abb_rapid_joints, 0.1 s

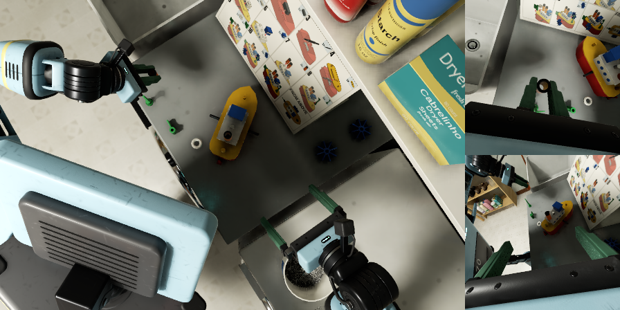R joints 102 43 -30 108 -67 89 -6, 458 -144 317, 5 80 -60, 97 -18 -16, 110. L joints 148 81 -106 140 -104 71 51, 447 307 157, 57 -12 -81, -20 -98 1, 20. Torso joints 380. Base. Camera 405 -33 1069, 5 6 -100, 73 -69 0
T_ROB_R: MoveAbsJ [101.5,42.8,-30.0,108.3,-66.8,89.3,-5.6], vmax, fine, tool0;
T_ROB_R: g_MoveTo 110.0;
T_ROB_L: MoveAbsJ [148.4,81.2,-106.0,139.5,-103.8,70.6,50.6], vmax, fine, tool0;
T_ROB_L: g_MoveTo 19.8;
Set_torso [379.6];
Set_base [0.0,0.0,0.0];

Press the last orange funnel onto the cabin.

T_ROB_R: MoveAbsJ [101.7,42.8,-29.9,108.2,-66.8,89.4,-5.5], vmax, fine, tool0;
T_ROB_L: MoveAbsJ [150.4,66.3,-107.9,139.3,-107.7,75.5,73.7], vmax, fine, tool0;
T_ROB_L: g_MoveTo 8.7;
Set_base [-0.1,0.2,0.0];
